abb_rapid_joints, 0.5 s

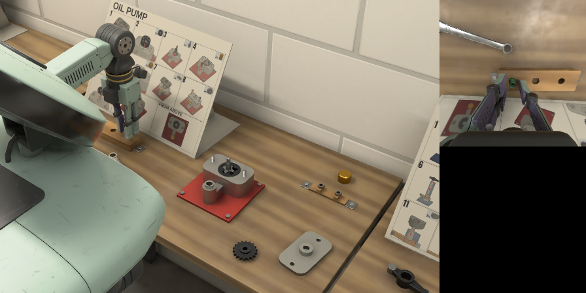R joints -86 103 81 89 77 99 -5, 644 348 51, 0 0 -100, 0 100 0, 24. Torso joints 583. Base. Camera -171 -541 914, 64 46 -62, 59 -81 0
MoveAbsJ [-85.7,102.6,81.3,88.9,77.2,98.6,-5.3], vmax, fine, tool0;
g_MoveTo 24.5;
Set_torso [582.6];
Set_base [0.0,0.0,0.0];

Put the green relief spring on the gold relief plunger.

MoveAbsJ [-85.7,102.7,81.4,88.9,77.3,98.6,-5.3], vmax, fine, tool0;
g_MoveTo 0.0;
Set_base [0.2,0.0,0.0];
